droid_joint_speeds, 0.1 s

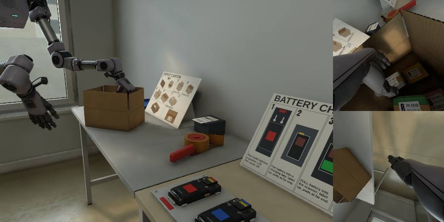R joints 17 2 82 48 -108 77, 443 -109 192, -36 92 -14, 13 -10 -99, 30, tips 56 104 74, 30 143 97, 5 154 102, -20 144 97, -44 122 85. L joints 21 1 71 1 -63 3, 571 280 123, -16 -3 -99, -99 -4 16, 66, tips 15 -6 124, 24 -87 125, 5 -87 125, -11 -40 66, -27 -38 59. Torso joints 646. Base. Camera 1283 -845 434, -36 89 -26, 93 38 1

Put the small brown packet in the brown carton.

[0.00, 0.00, 0.00, 0.00, 0.00, 0.00, 0.69, 0.000, 0.000, 0.000, 0.000, 0.000, 0.000, 0.000, 0.000, 0.000, 0.000, 0.000, 0.000, 0.000, 0.000, 0.000, -0.38, -0.08, 1.04, -0.19, -0.03, 0.00, 0.31, 0.000, 0.000, 0.000, 0.000, 0.000, 0.000, 0.000, 0.000, 0.000, 0.000, 0.000, 0.000, 0.000, 0.000, 0.000, 0.000, 0.000, 0.000, 0.00]
